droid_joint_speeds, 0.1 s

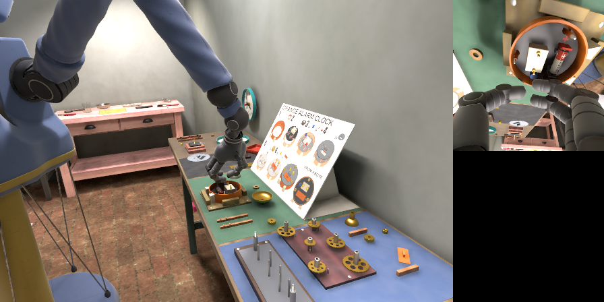R joints 28 132 -95 110 -6 37 -44, 164 -828 857, 33 29 -90, -66 75 0, 8, tips 0 -16 159, 15 15 160, -15 14 160. Torso joints 629. Base. Camera -760 -1134 1281, 90 29 -32, 29 -96 -6

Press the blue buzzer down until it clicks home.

[0.01, -0.03, -0.02, -0.01, 0.01, -0.03, -0.01, 0.95, 0.000, 0.000, 0.000, 0.000, 0.000, 0.000, 0.000, 0.000, 0.000, 0.000, 0.000, 0.000, 0.00]
